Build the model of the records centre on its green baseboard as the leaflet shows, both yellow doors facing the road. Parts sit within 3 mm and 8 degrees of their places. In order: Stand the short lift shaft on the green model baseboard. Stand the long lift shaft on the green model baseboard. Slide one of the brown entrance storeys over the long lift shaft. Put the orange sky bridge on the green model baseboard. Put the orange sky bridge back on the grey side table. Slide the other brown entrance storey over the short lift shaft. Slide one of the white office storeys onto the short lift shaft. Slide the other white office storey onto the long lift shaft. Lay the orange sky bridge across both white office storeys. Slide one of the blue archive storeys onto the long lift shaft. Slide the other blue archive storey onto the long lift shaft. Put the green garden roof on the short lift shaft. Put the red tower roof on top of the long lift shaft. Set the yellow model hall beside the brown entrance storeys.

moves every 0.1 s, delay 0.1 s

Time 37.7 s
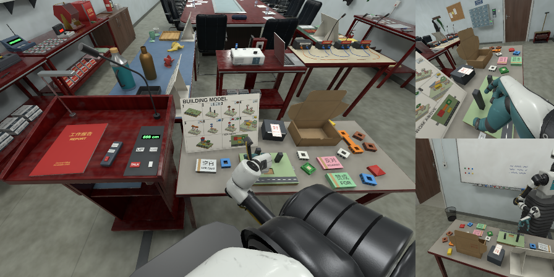C548 R549641353488568572599502514042t515508624i515586625m506544574r490540566l479539559e571624250 E469548

R467498489504484504500
R469499490504485504500
R476500492503489504500
R484499495502493503500
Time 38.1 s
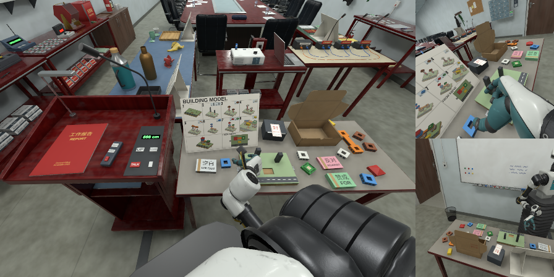C548 R535640349468563571593506536042t515508624i515586625m506544574r490540566l479539559e564625238 E469548

R491500497501496501500
hold
R498501500500499500500
hold
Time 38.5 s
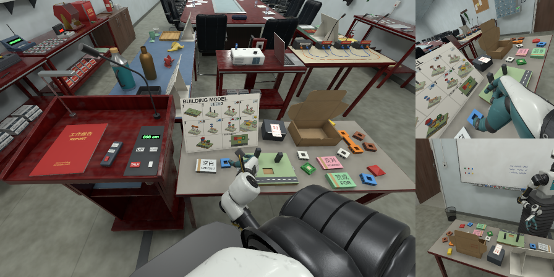C548 R532640348464562570591507540042t515508624i515586625m506544574r490540566l479539559e561625234 E469548

hold
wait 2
R498502500
hold
hold
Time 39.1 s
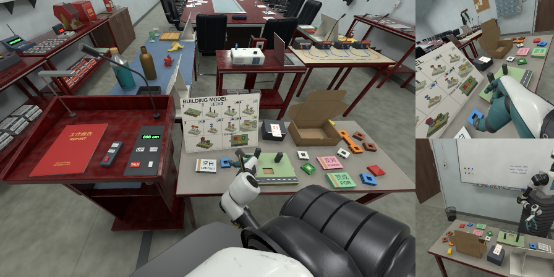C548 R532640348464562570591508541042t515508624i515586625m506544574r490540566l479539559e561625234 E469548

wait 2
B499499500
B498497501
B496496502
B495494502
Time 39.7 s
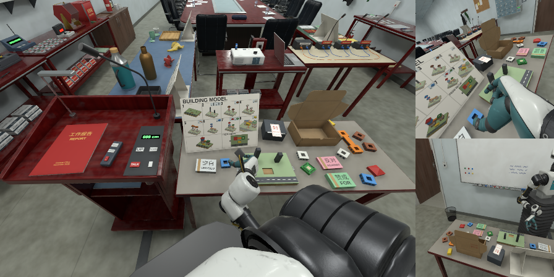C548 R532640348464562570591507541042t515508624i515586625m506544574r490540566l479539559e562625234 E469548

B494493502
B493492503
B492491504
B491489504
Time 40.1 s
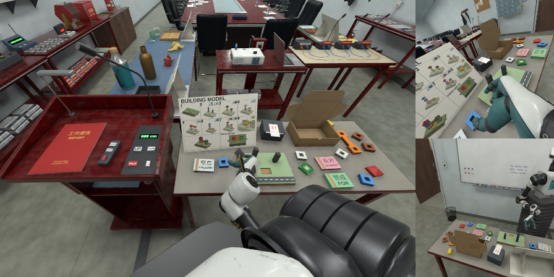C548 R532640348464562570591508541042t515508624i515586625m506544574r490540566l479539559e561625234 E469548

B490487504
B489486505
B488485505
B486484505
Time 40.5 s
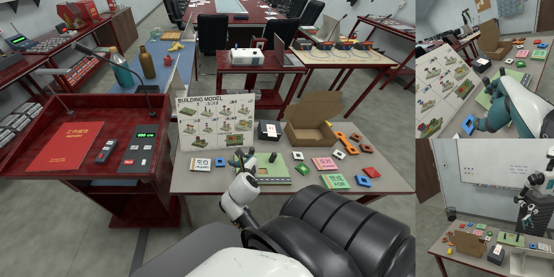C548 R532640348464562570591507541042t515508624i515586625m506544574r490540566l479539559e562625234 E469548

B485482506
B484481507
B483480507
B482479508
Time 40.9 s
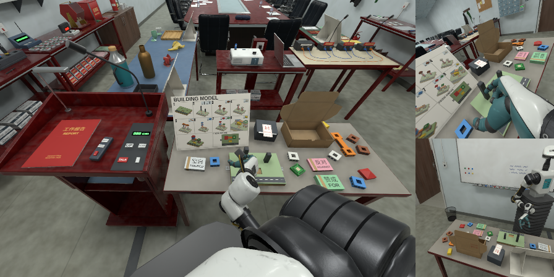C548 R532640348464562570591507541042t515508624i515586625m506544574r490540566l479539559e561625234 E469548

B482477508
B481476508
B480475508
B478474509
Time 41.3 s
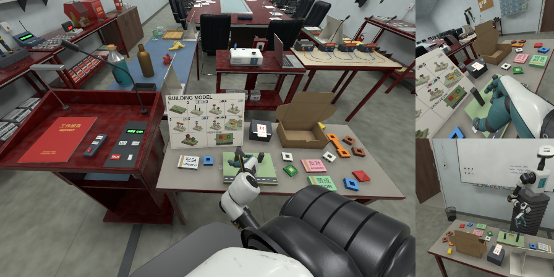C548 R532640348464562570591507541042t515508624i515586625m506544574r490540566l479539559e561625234 E469548

B478473510
B477472510
B476471510
B476471510
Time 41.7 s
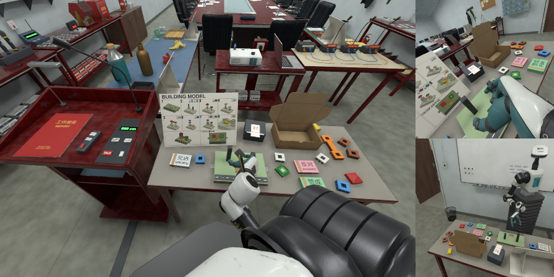C548 R532640348464562570591507541042t515508624i515586625m506544574r490540566l479539559e563625234 E469548

B475469511
B474468511
B473468511
B472467511
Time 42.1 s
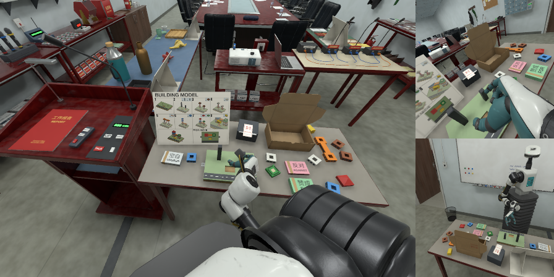C548 R532640348464562570591507541042t515508624i515586625m506544574r490540566l479539559e561625234 E469548

B472466512
B472465512
R500501500 B472465512
B471464513
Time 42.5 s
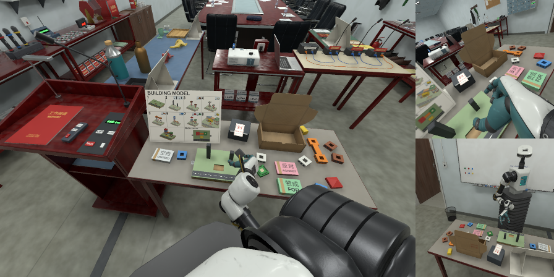C548 R532640348464562570591508541042t515508624i515586625m506544574r490540566l479539559e561625234 E469548

B470463513
B470464512
B469463513
B469463513
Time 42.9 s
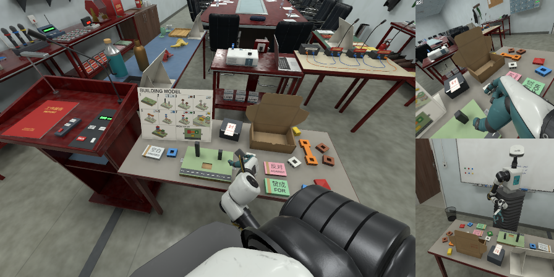C548 R532640348464562570591507541042t515508624i515586625m506544574r490540566l479539559e564625234 E469548

B470462513
B469462513
B468461514
B469462513
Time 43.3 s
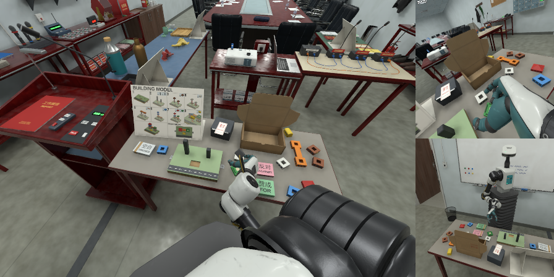C548 R532640348464562570591507541042t515508624i515586625m506544574r490540566l479539559e562625234 E469548

B468461513
B468462513
B469461514
B469461514
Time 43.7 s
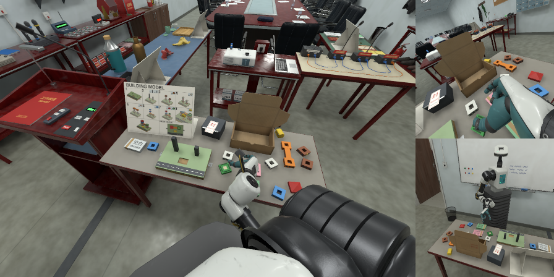C548 R532640348464562570591508541042t515508624i515586625m506544574r490540566l479539559e561625234 E469548

B468461514
B468462513
B469462513
B469462513
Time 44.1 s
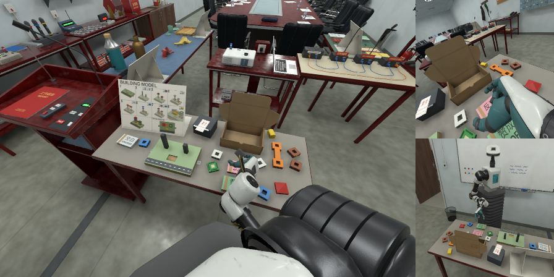C548 R532640348464562570591508541042t515508624i515586625m506544574r490540566l479539559e561625234 E469548

B469462513
B470463513
B470463513
B471465512
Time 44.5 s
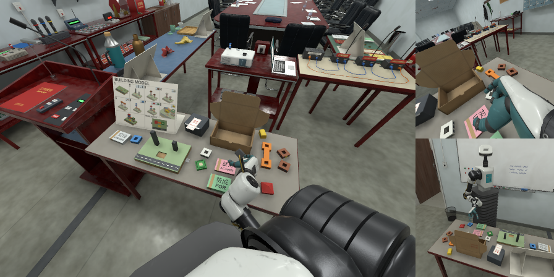C548 R532640348464562570591508541042t515508624i515586625m506544574r490540566l479539559e561625234 E469548

B471465512
B471465512
B472465512
B473467512
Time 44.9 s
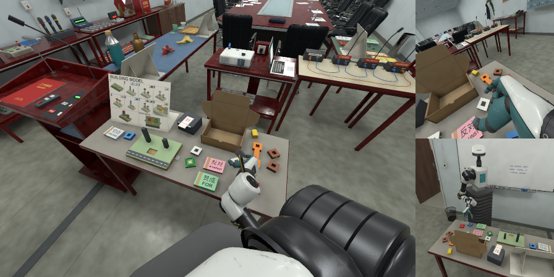C548 R532640348464562570591507541042t515508624i515586625m506544574r490540566l479539559e564625234 E469548

B473467512
B474468511
B474468511
B475470510
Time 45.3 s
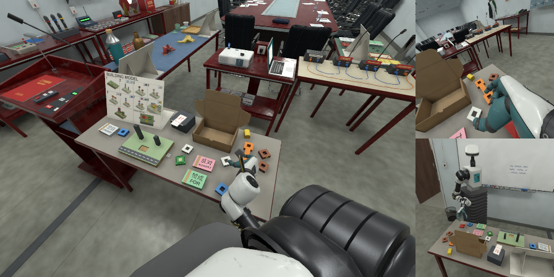C548 R532640348464562570591507541042t515508624i515586625m506544574r490540566l479539559e561625234 E469548

B476471510
B476471510
B477472510
B479474509
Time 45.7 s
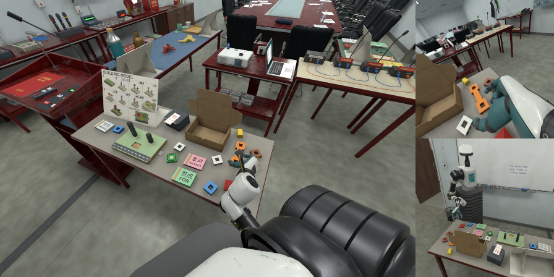C548 R532640348464562570591507541042t515508624i515586625m506544574r490540566l479539559e562625234 E469548

B479475509
B480476509
B481476508
B482477507
